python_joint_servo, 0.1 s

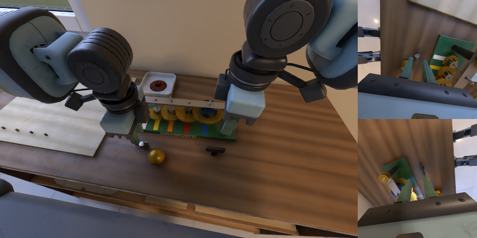R joints 137 26 -87 113 104 -93 4, 428 -65 930, 1 1 -100, -99 10 -1, 30. L joints 132 43 -91 128 97 -90 -3, 399 153 868, 1 0 -100, 100 3 1, 24. Torso joints 302. Base. Head 9 52. Camera 220 12 1194, 60 10 -79, 16 -99 0
right.servo_j([2.398, 0.452, -1.516, 1.966, 1.822, -1.627, 0.061])
right.gripper.move(0.030)
left.servo_j([2.297, 0.751, -1.580, 2.237, 1.696, -1.572, -0.050])
left.gripper.move(0.024)
torso.move(0.302)
base.move(0.000, 0.000, 0.000)
head.move(0.163, 0.915)

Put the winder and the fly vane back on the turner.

right.servo_j([2.332, 0.444, -1.554, 2.036, 1.748, -1.576, 0.025])
left.servo_j([2.288, 0.752, -1.585, 2.239, 1.684, -1.566, -0.048])
head.move(0.161, 0.915)
